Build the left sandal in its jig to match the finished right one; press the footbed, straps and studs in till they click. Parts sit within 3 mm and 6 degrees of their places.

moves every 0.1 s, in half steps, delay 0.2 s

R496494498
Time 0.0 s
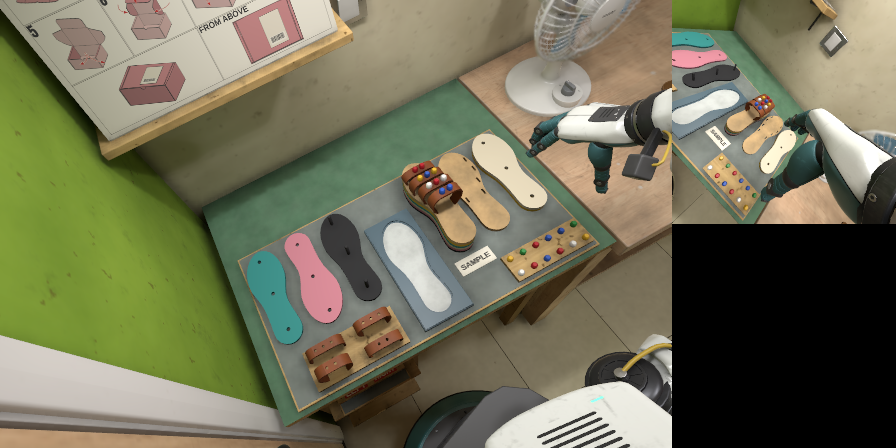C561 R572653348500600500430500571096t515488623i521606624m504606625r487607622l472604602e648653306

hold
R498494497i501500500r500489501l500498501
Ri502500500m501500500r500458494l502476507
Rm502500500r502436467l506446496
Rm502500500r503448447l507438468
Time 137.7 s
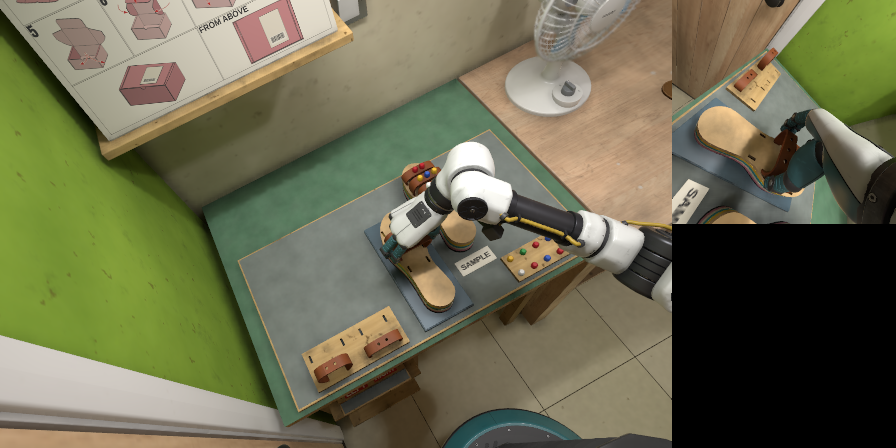C561 R510698338495599510411500454075t516501624i524591626m506591625r490543556l478542551e600668309

R498500504489500495500
R497500507488500493500
R498500504491500494500
R497500502493500497500
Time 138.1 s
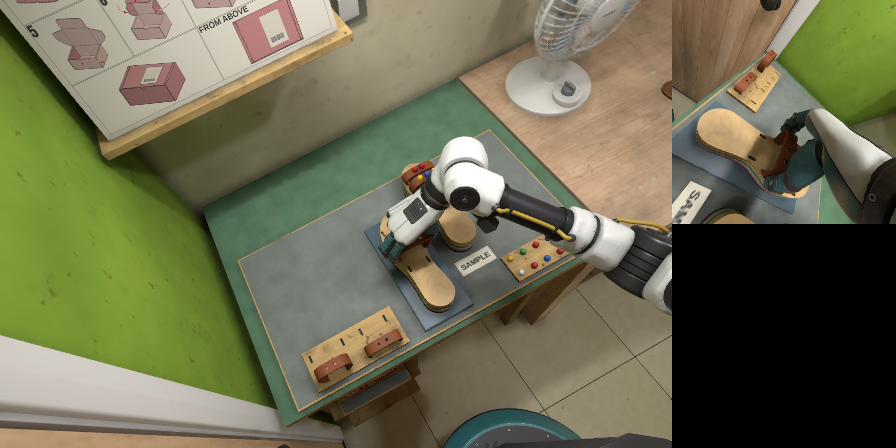C561 R509699339499600503411500454075t516501624i524591626m506591625r490543556l478542551e595668310

hold
hold
hold
Rt500505501i500498500m500497500
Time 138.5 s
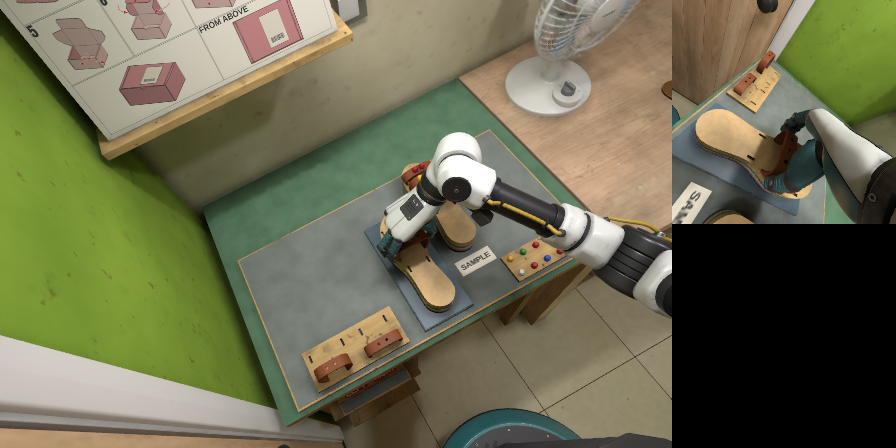C561 R509699340500600500411500454075t516501624i524591626m506591625r490543556l478542551e593667310

Rt499500500i500499500m500499500
Rt500498500i500502500m500502500
Rt500497500i500504500m500504500
hold
Rm500504500r500499501l500499501
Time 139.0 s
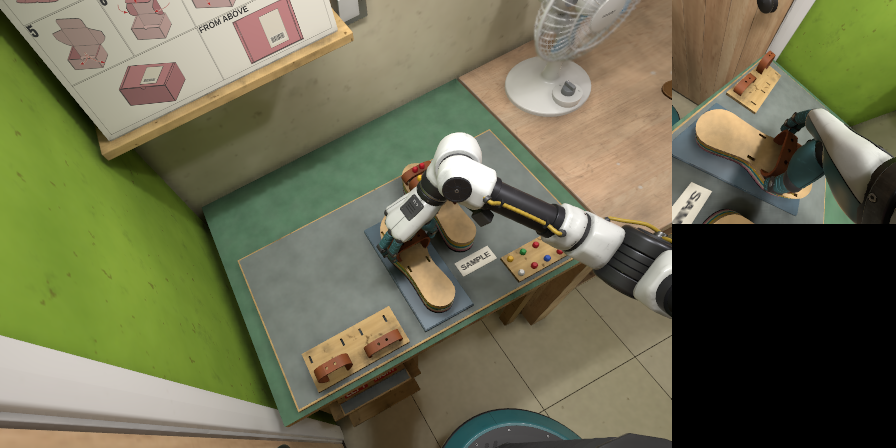C561 R509699340500600500411500454079t515498624i524593626m506593625r490543556l478542551e593667310

Ri500502500m500502500r500499502
Rr500498506l501498505
R502486499r500499504l501499503
R503468498r500499507l501499506
R503458498t500512500i500489500m500489500r500499506l500499505
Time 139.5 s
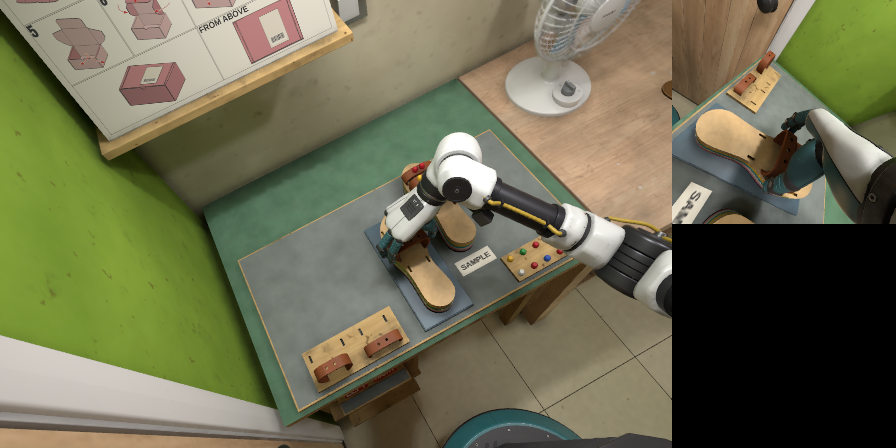C561 R509699340500600500411500454084t515497624i524596626m507596625r490541560l478540554e593667310

R502462496m500488500
R501472497t500511500i500489500m500488500r500500502
Rt500509500i500496500m500495500
Rt499503500i500496500m500495500
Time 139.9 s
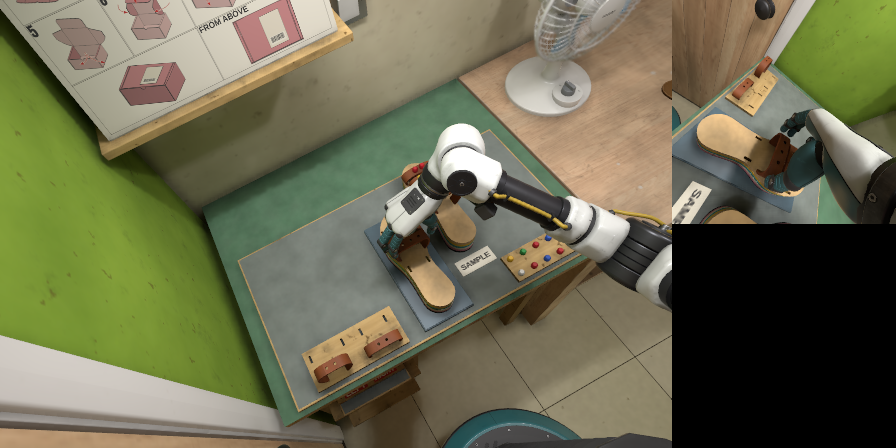C561 R509692340500600500411500454064t515507625i524586626m507586626r490540566l478539559e594665313

Rt500503500i500496500
Rt500500499i500499500m500498500
Rt500506499i500497499m500497499r500500498l501500499
R501498497t500501500i500499500m500499500r500500499l501500500
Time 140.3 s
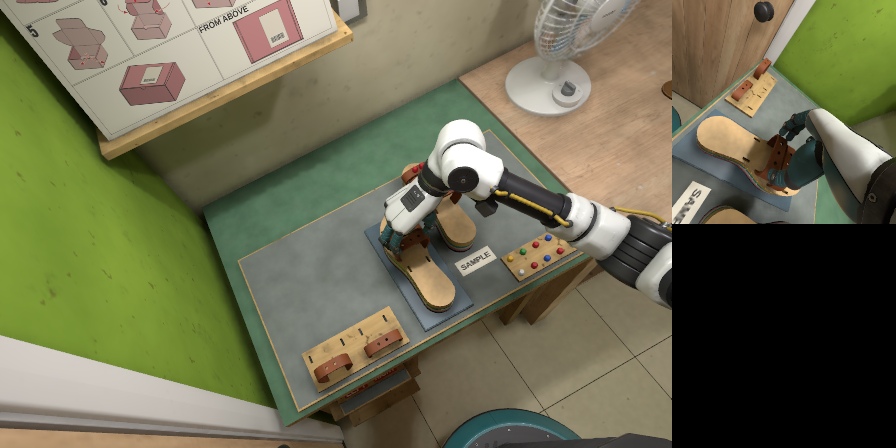C561 R509692340500600500411500454055t515512625i524582626m506581626r490540566l478539559e594665313

R501502497t500505500i500496500m500497499r500500499l501500499
R501508497t500499500i500500501m500501500r500500501l500500501
R501512497t500499500
R503518498i500501500m500502501
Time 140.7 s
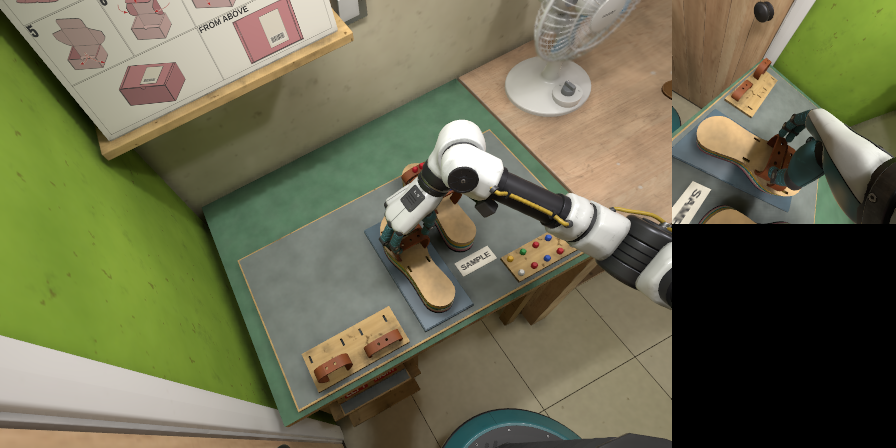C561 R509692340500600500411500454048t515516624i524579625m506578625r490540565l479539559e594665313

R503522498t500498500
R502528499
R502532499t500499501
R503532501
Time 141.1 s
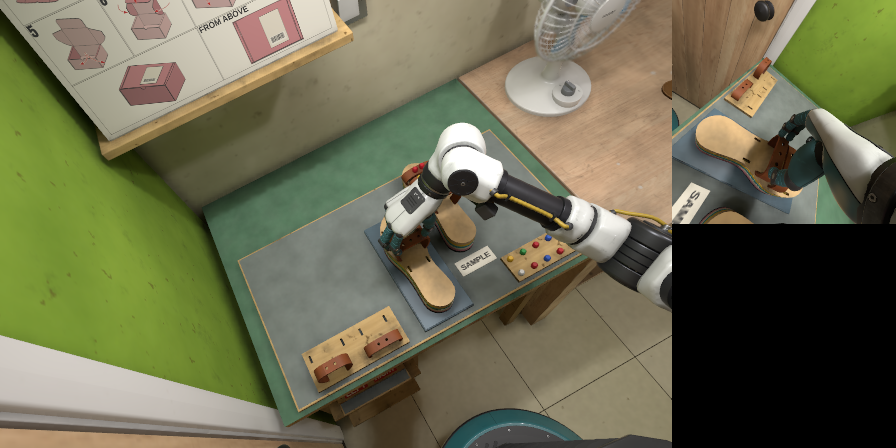C561 R509693339499600500411499454052t515514624i524580626m506581625r490540566l479539560e594665312

hold
Rt501501501m500499500
Rt501505501i500497500m500497500r500500499l500500499
Rt501507500i500496500m500496500r500500497l500500497
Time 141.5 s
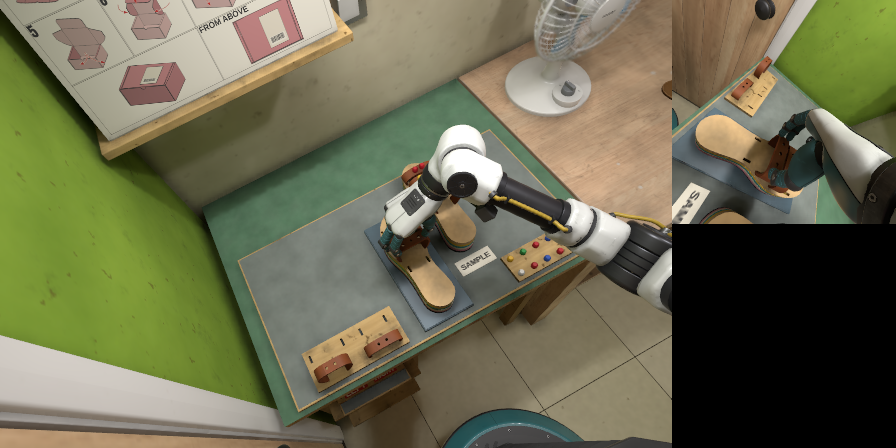C561 R509694339499600501411500454053t515513624i524580625m506582625r490540566l479539560e593666312

R503526501t500505500i500497500m500497500r500500498l500500498
R501502497t500501500i500499500m500499500r500500501l500500501
R498476489t500499500i500501500m500501500
R483468453t500496500i500503500m500503500
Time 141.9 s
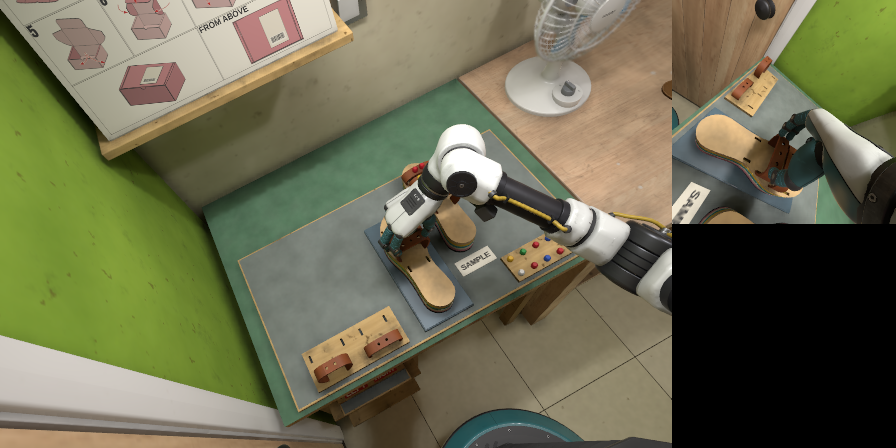C561 R509693339499600501411500454052t515514624i524580625m507583626r490540564l479539558e593666312

R468470413t500492500i500508500m500507500
R461484387t500481501i500519500m500517500
R457490382t500482501i500515501m500516500
R459496383500502500500i500511500
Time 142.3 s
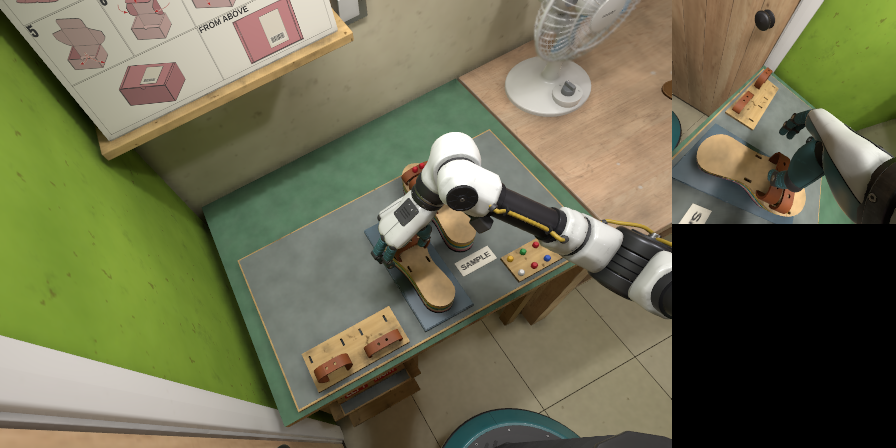C561 R504689326500600500411500454069t514505625i524589626m507590626r490540566l478539560e589671306

R457502389
R461522398
R464542406
R476556432
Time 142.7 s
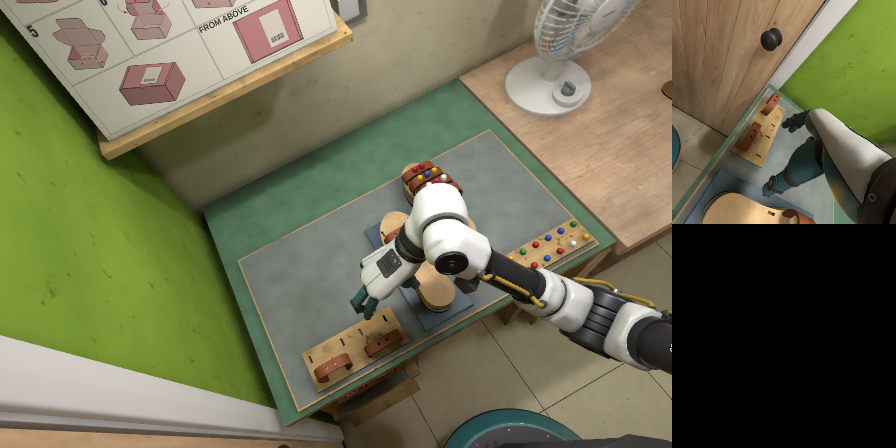C561 R495691304500600500411500455092t514493625i524600626m507601626r490540566l478539560e576682286

R487554458
R496534483
hold
hold
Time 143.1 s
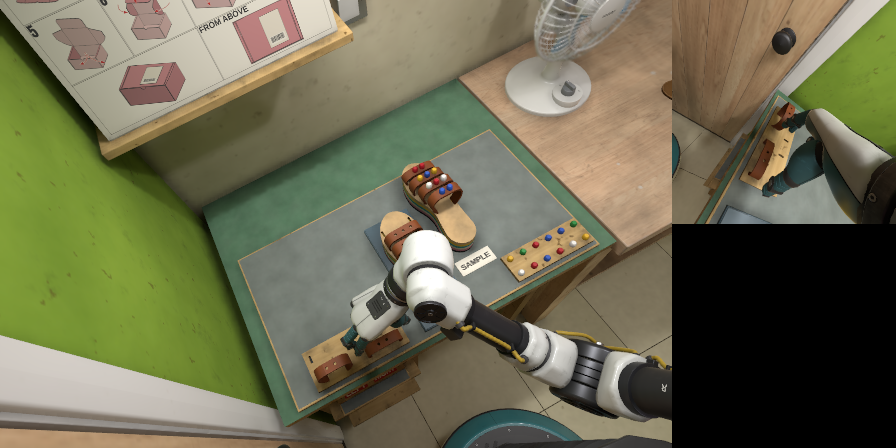C561 R492701294500600500411500454093t514493625i524600626m507601626r490540566l478539560e573687271

hold
hold
R499524496
R498550497
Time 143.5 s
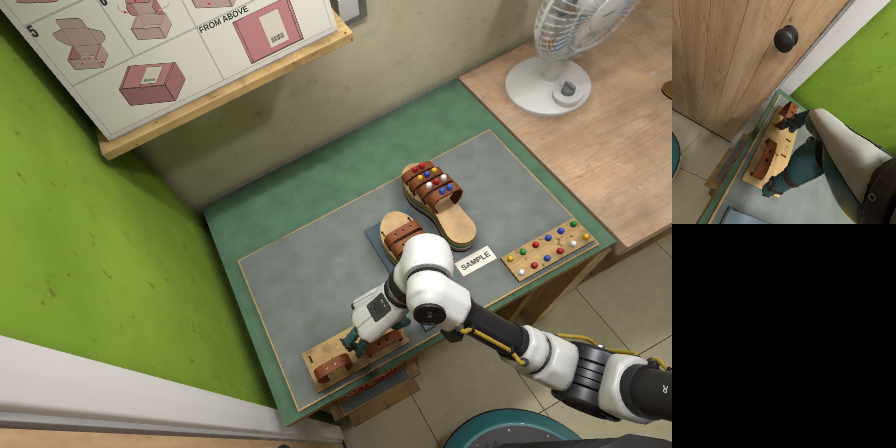C561 R492701294500600500411500454093t514493625i524600626m507601626r490540566l478539560e573687271

R501570497
R501566497t501504500i500496500m500496500
R501546497
R501522497m500496500
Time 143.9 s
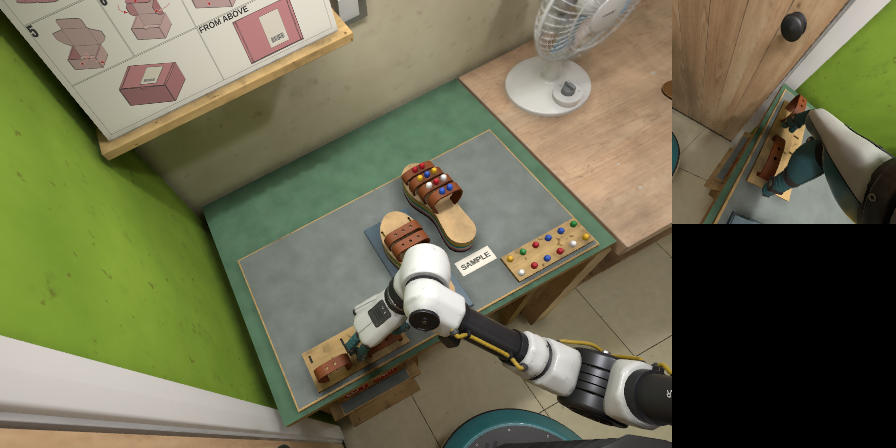C561 R492712294500600500411500454092t514493625i524600626m507601626r490540566l478539560e575688269

Rt500503500i500497500m500496500
Rt500504500m500496500
Ri500497500m500496500
Rt500504500i500497500m500495500
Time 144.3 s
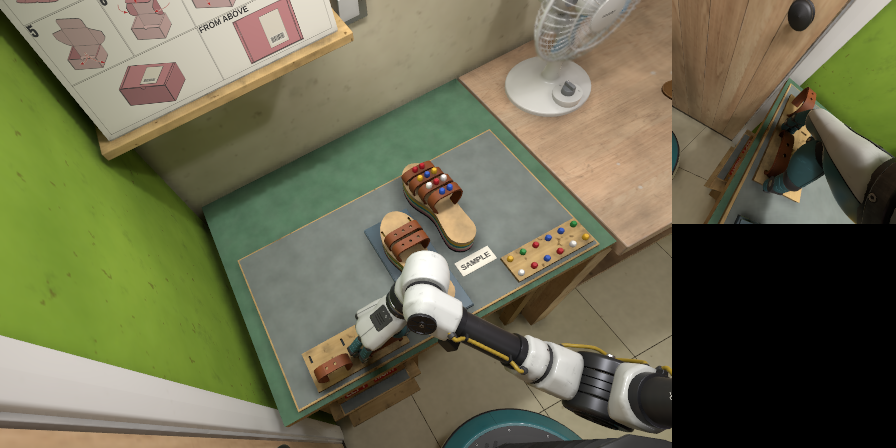C561 R492716294500600500411500454081t515499625i524594626m507595626r490540566l478539560e577689268

Rt500499500
Rt500501500i500502500m500500499
Rt500506501i499500500m500499500r500500499l501500499
Rt500512501i500497500m500497500r500500497l501500497
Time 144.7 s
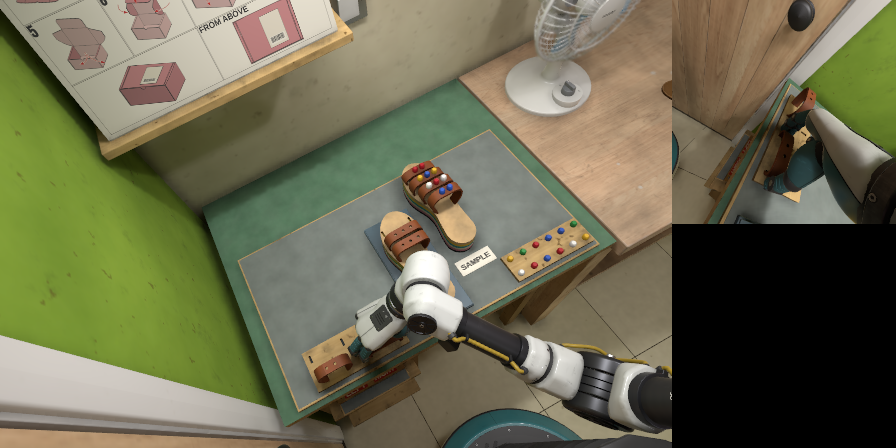C561 R492716294500600500411500454079t515499624i524593626m507592625r490540566l478539560e577689268

Rt500512500i500495500m500495500
Rm500494500r500500497
Ri500495500m500493499r500500497l501500497
R501488497
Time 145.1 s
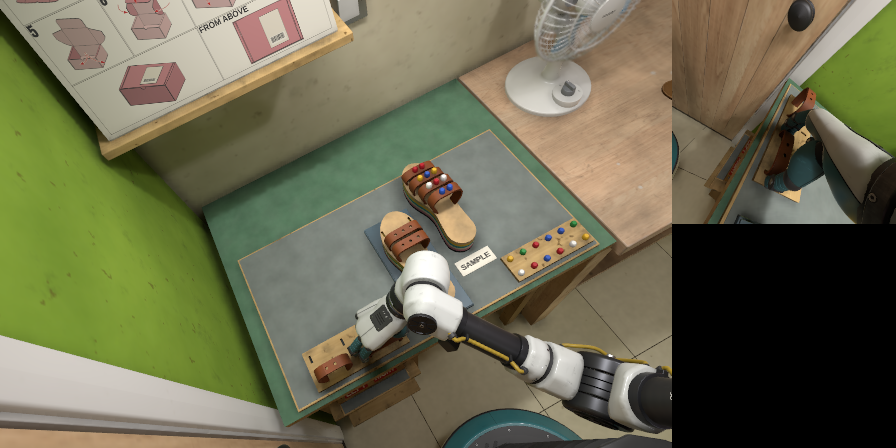C561 R492716294500600500411500454076t515502625i524593625m507593625r490540563l479539557e577689268

R499474496t500511501m499493500r500500497
R499450496r500500497l500500498
R501426497
R501402497
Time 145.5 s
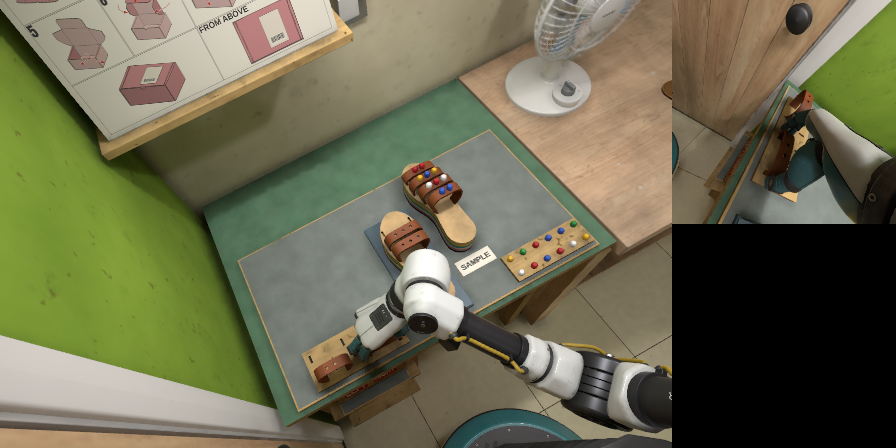C561 R492712294500600500411500455076t515502625i524593625m506592625r491540560l479539554e575688268

R501388497m500494500r499501498l500501499
R504396517502500499500
R510420551503500501500
R517452583504500502500r500501499l500501499
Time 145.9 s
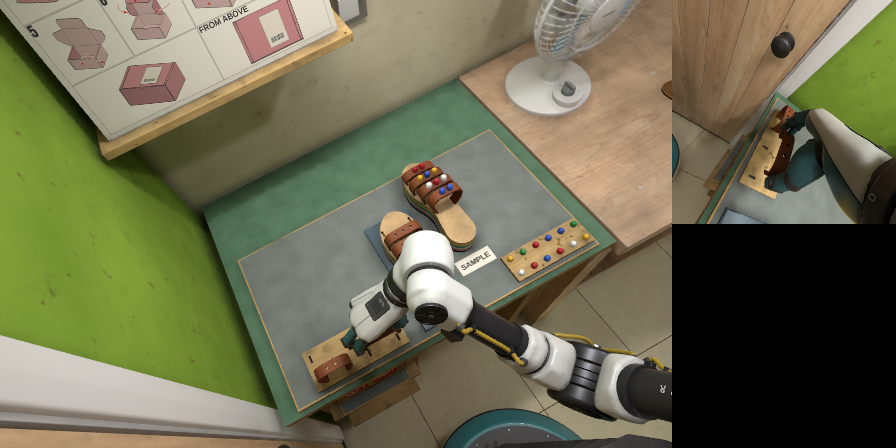C561 R492692295499600501411500455076t515502625i524593625m506593625r490541558l479540552e570685274

R523476603505500504500
R524492612507500503500
R524496612507500503500i499495501r500501499l500501499
R523496610507500503500
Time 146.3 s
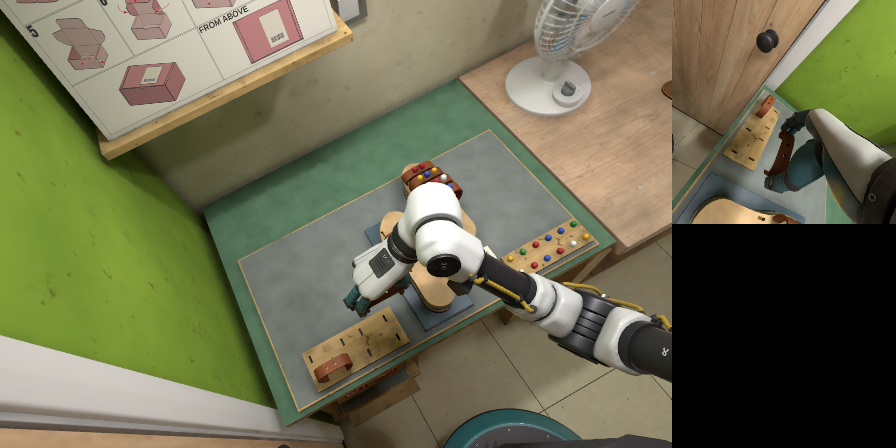C561 R496686315498600504411500454076t515502625i524593625m506593625r490541557l478541551e577677295

R523496610508500504500
R521496611508500504500
R522498613508500504500
R519514598
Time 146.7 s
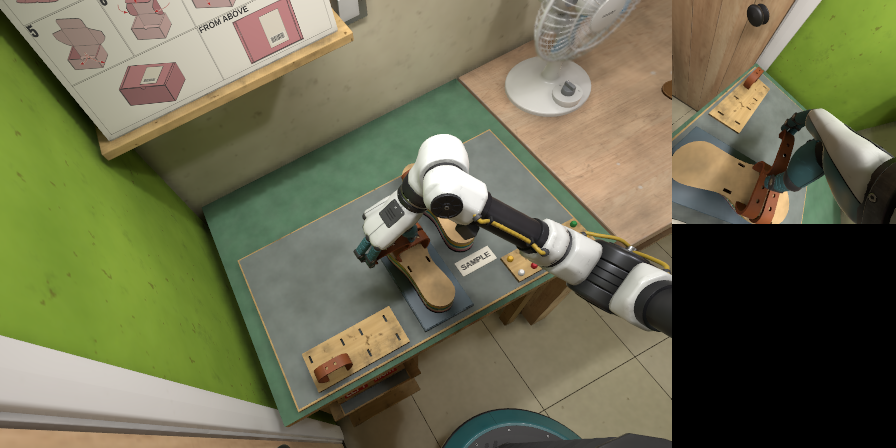C561 R499686335496600508411500454076t515502625i523593626m506593625r490542556l478542551e583670306

R513542566504500502500
R504562536
R500568514
R498550504
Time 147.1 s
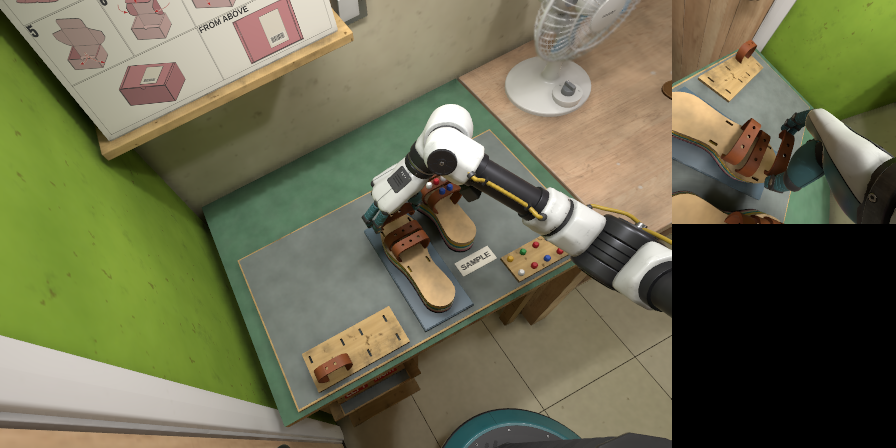C561 R503694353494599511411500454076t515502625i523593626m506593625r490542556l478542551e584664312

R501524497
hold
hold
R501496497501500502500
